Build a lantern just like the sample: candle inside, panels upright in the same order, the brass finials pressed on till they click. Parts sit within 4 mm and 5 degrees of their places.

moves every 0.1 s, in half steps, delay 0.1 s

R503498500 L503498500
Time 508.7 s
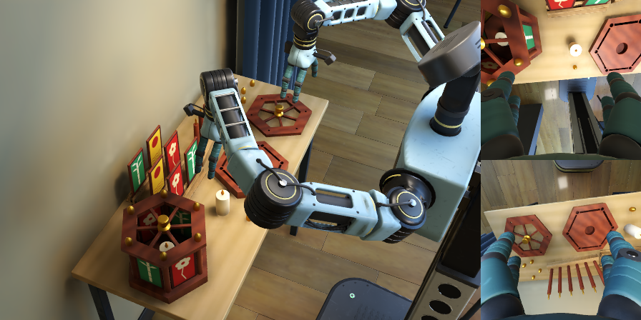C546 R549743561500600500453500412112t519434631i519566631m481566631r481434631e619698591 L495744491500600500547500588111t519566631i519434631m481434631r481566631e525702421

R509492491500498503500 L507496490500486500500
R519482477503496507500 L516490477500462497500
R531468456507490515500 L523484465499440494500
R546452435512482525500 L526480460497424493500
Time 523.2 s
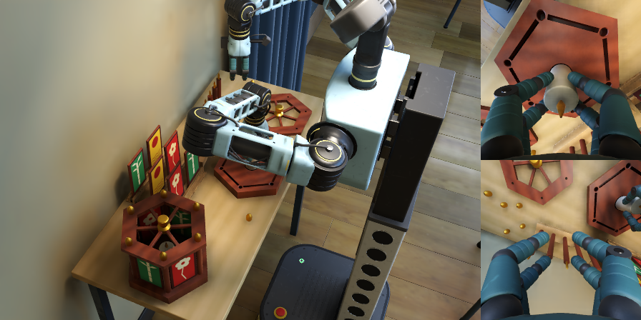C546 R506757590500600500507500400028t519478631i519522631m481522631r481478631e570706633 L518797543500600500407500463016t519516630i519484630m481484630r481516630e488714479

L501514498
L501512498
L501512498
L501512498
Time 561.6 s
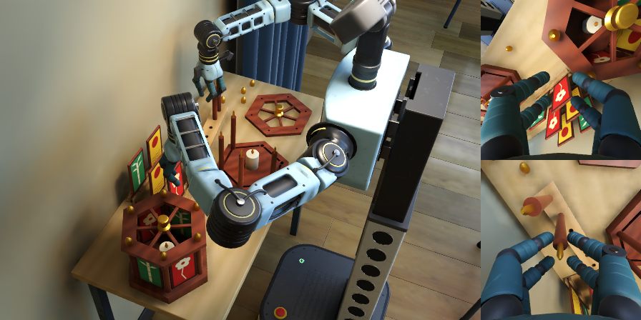C546 R484781593500600500566500425015t519484631i519515631m481516630r481484630e554718624 L473757485500600500407500463027t518522631i519478631m481478631r481522631e506710416

Rt500499500i500501500m500496500r500504500
Rt500501499i500499499m500498500r500502500
R502496501t500505498i500492497m500495498r500505498
R502474501t500510496i500486494m500490495r500510495
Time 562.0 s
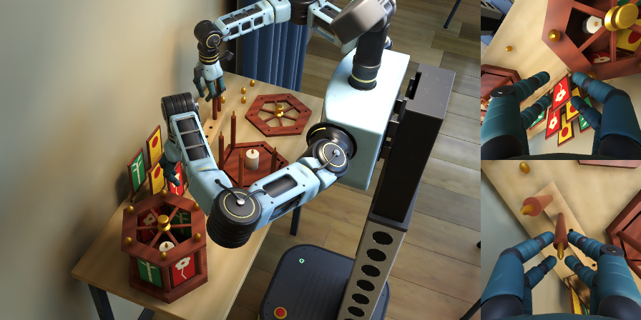C546 R483781593500600500566500425014t519485631i519515631m481513631r481487631e554718624 L473757485500600500407500463027t518522631i519478631m481478631r481522631e506710416

R504450498t500511496i500482493m500486494r500514494
R513428492m500489495r500511495e503466500
R527420480t500510496m500493497e512458504
R551428455500504500500
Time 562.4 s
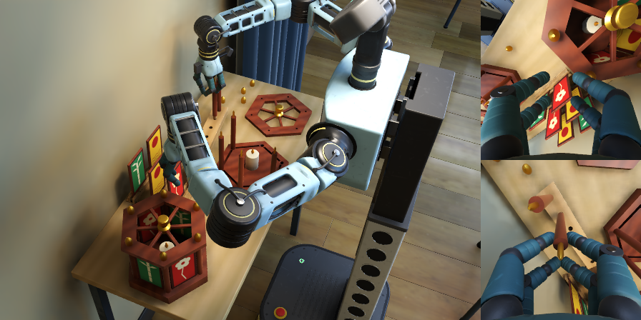C546 R484776593500600500566500425010t519487630i519513631m481506628r481494628e554716624 L473757485500600500407500463027t518522631i519478631m481478631r481522631e506710416

R577444432500506500500
R597462414500508500500
R608476405500510500500
R613486401500512497500
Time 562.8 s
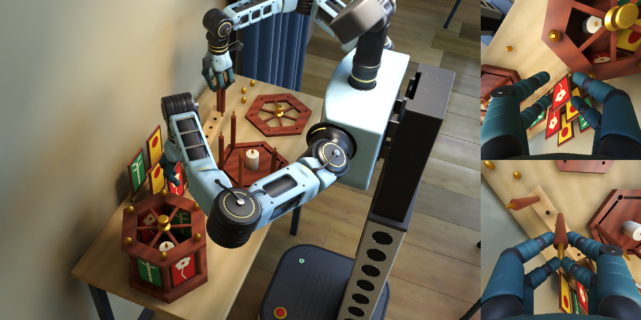C546 R493767585499600500565501424010t519487630i519513631m481506628r481494628e558710626 L473757485500600500407500463027t518522631i519478631m481478631r481522631e506710416

R616494398500512497500
R617500399500512497500
R617504399498512499500
R617506399498512499500
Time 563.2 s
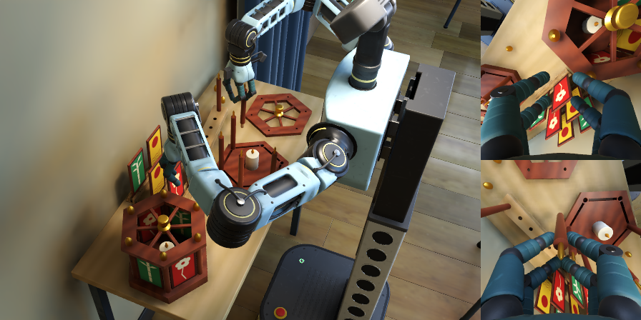C546 R509765569499600501560501420010t519487630i519513631m481506628r481494628e560708627 L473757485500600500407500463027t518522631i519478631m481478631r481522631e506710416

R616510398498512499500e472482473
R613518401500510497500e462482464
R604528407500508497500
R582538428498506496500
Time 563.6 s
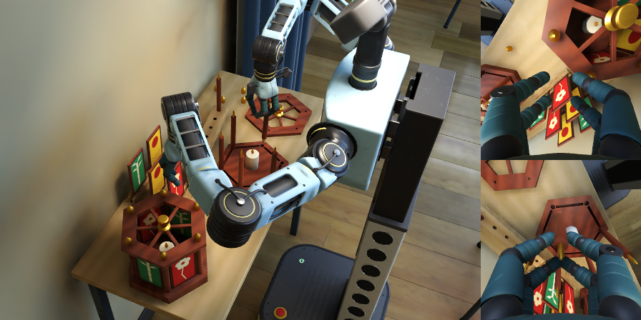C546 R526766554499600501555502417010t519487630i519513631m481506628r481494628e556705624 L473757485500600500407500463027t518522631i519478631m481478631r481522631e506710416

R558544453497504498500
R533534474
R517522490
hold
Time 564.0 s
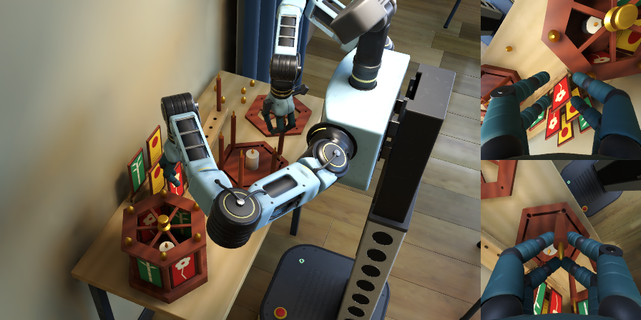C546 R536772545500600501553501415010t519487630i519513631m481506628r481494628e551705618 L473757484500600500407500463027t518522631i519478631m481478631r481522631e506710416

hold
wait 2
R504500501
R506502502
R509504501
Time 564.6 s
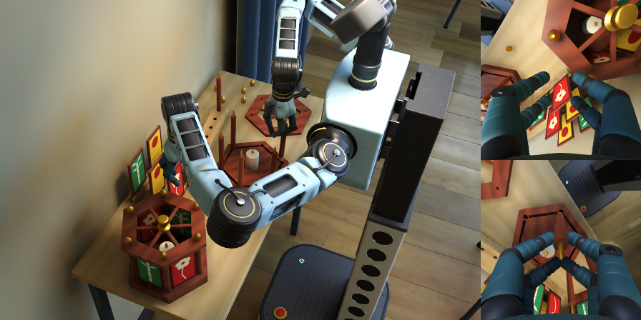C546 R537773544500600500553500415010t519487630i519513631m481506628r481494628e550706618 L473757485500600500407500463027t518522631i519478631m481478631r481522631e506710416

R509506501
R507506500
R506506499
R504506501
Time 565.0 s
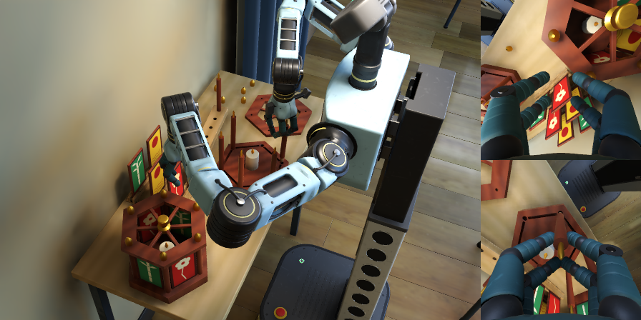C546 R538774544500600500553500415010t519487630i519513631m481506628r481494628e550706618 L473757485500600500407500463027t518522631i519478631m481478631r481522631e506710416

R504510501
R503512502
R502514501
R502514501
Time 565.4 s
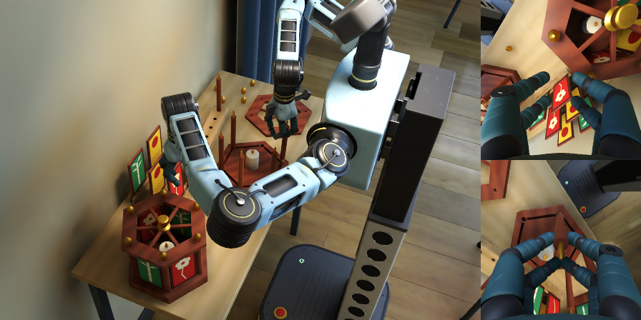C546 R538776544500600500553500415010t519487630i519513631m481506628r481494628e550707618 L473757485500600500407500463027t518522631i519478631m481478631r481522631e506710416

R502514501
R503514500
R503514500
R503514500
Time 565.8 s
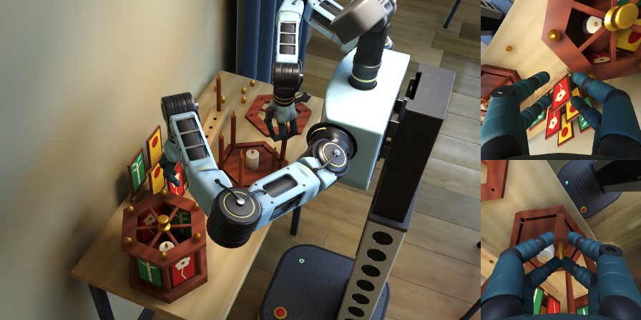C546 R538778544500600500553500415010t519487630i519513631m481506628r481494628e550708618 L473757485500600500407500463027t518522631i519478631m481478631r481522631e506710416

R503514502
R503512502
hold
hold
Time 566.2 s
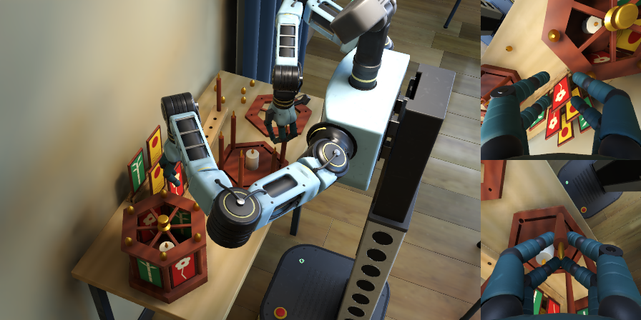C546 R538780544500600500553500415010t519487630i519513631m481506628r481494628e549709618 L473757485500600500407500463027t518522631i519478631m481478631r481522631e506710416

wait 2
R502502501t500505499i500492497m500497499r500504499
Rt500499500i500499500m500499500r500499500
Rt500498500i500502500m500502500r500498500
R503496500t500496500i500504500m500504500r500496500
R504474501t500492500i500509500m500511501r500490501
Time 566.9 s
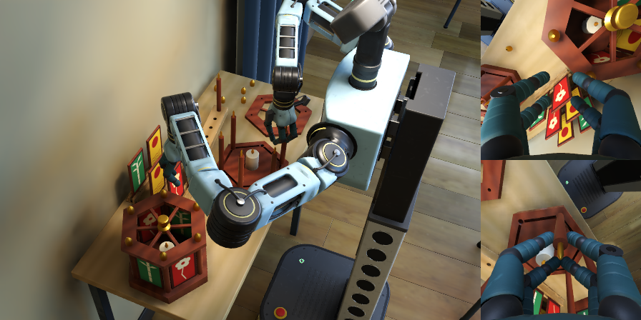C546 R538781544500600500553500415013t519485631i519514631m481507628r481492628e549710618 L473757485500600500407500463027t518522631i519478631m481478631r481522631e506710416

R503448500t500491500i500509500m500513502r500488502
R502418501t500495500i500506500m500512502r500489502
R498400506m500508502r500493502
R483406525r500496501
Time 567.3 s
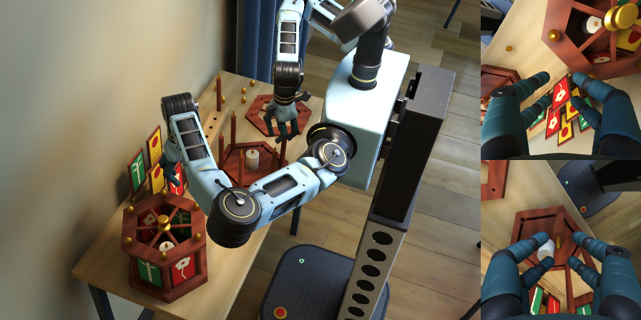C546 R538775544500600500553500415029t519477631i519522631m481518630r481482630e550707618 L473757485500600500407500463027t518522631i519478631m481478631r481522631e506710416

R463422550i500499500m500501501r500499501
R439448577t500503499i500493498m500494499r500505499
R422466597t500499500i500499500m500499500r500500501
R412482607t500501500m500501500r500499500
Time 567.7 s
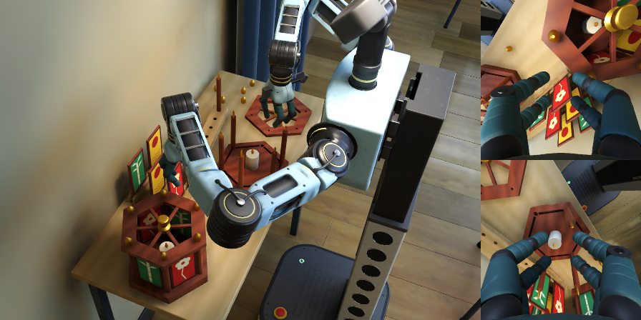C546 R533762549500600500553500415028t519477631i519522631m481521631r481479631e556703623 L473757484500600500407500463027t518522631i519478631m481478631r481522631e506710416

R408492614t500500501
R405500614r500498500e534518529
R404504616e525514520
R405508617
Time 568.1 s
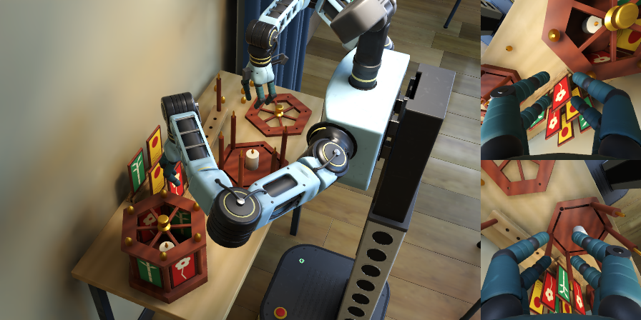C546 R519760566501600499553499415027t519478631i519521631m481521631r481479631e563706629 L473757485500600500407500463027t518522631i519478631m481478631r481522631e506710416

R405510617
R405512617
R404514616
R407516615
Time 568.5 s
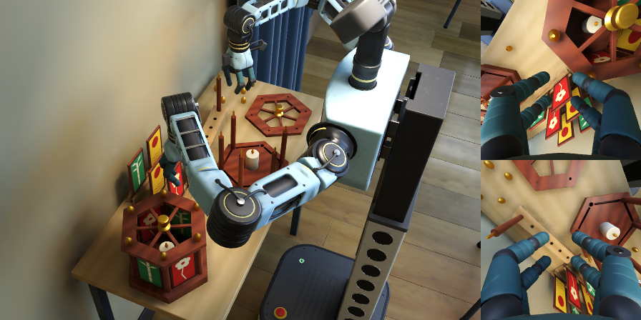C546 R505761583501600499553499415027t519478631i519522631m481521631r481478631e565709631 L473757485500600500407500463027t518522631i519478631m481478631r481522631e506710416

R411518609
R426522592
R445522571
R466518545
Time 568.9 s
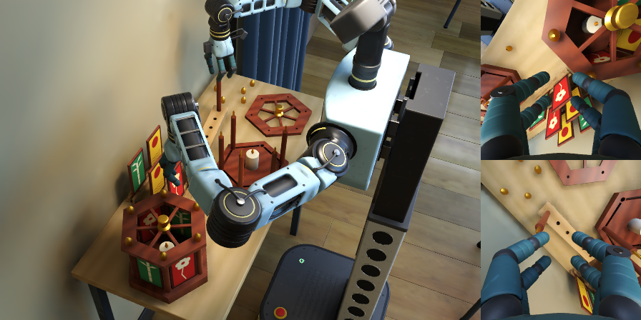C546 R491764599501600499553498415027t519478631i519522631m481521631r481478631e562711629 L473757485500600500407500463027t518522631i519478631m481478631r481522631e506710416

hold
hold
hold
R502500501502500501500
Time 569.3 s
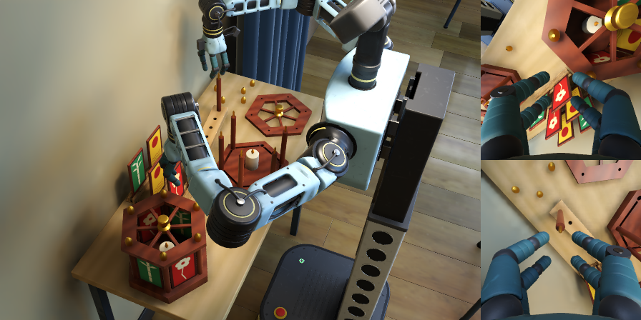C546 R486766605500600499553499415027t519478631i519522631m481521631r481478631e560712628 L473757485500600500407500463027t518522631i519478631m481478631r481522631e506710416

hold
R503502500
R501518498
R501536498
R501556498
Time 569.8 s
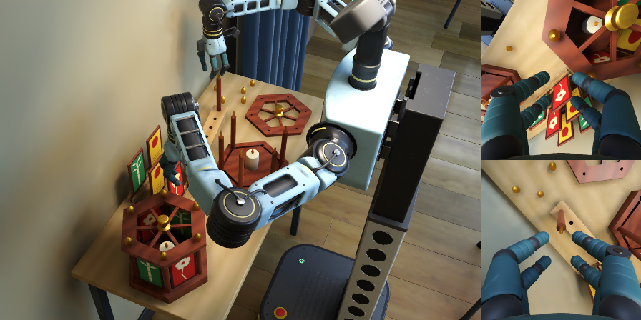C546 R486767605500600500553500415027t519478631i519522631m481521631r481478631e560713628 L473757485500600500407500463027t518522631i519478631m481478631r481522631e506710416

R503568500
R503568500
R502560501t500506500i500494500m500495500r500506500
R501542498t500503500i500498500m500499500r500502500
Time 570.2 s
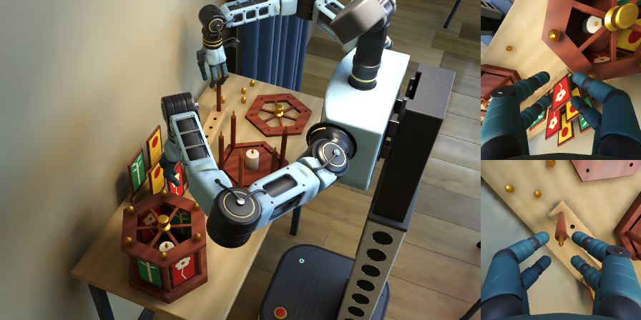C546 R486777605500600500553500415027t519478631i519521631m481521631r481478631e559716628 L473757485500600500407500463027t518522631i519478631m481478631r481522631e506710416

R503526500t500505498i500492498m500493498r500508498
Rt500506500i500495500m500496500r500505500
Rt500505500
Ri500497501m500498501r500503501
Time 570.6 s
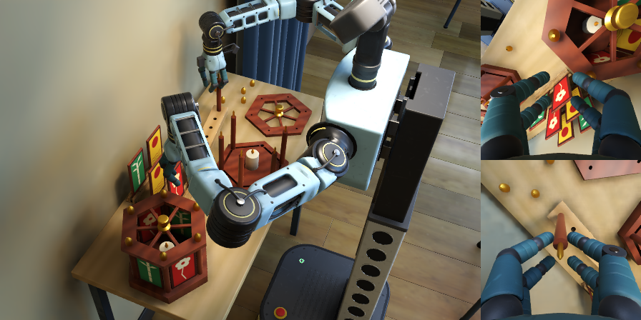C546 R486781605500600500553500415014t519485631i519515631m481516630r481485630e559719628 L473757485500600500407500463027t518522631i519478631m481478631r481522631e506710416

Rt500498500i500501500m500497501r500504501
Rm500496500r500503500
Rt500504499i500495498m500497499r500503499
Rt500509497i500488496m500492496r500508496
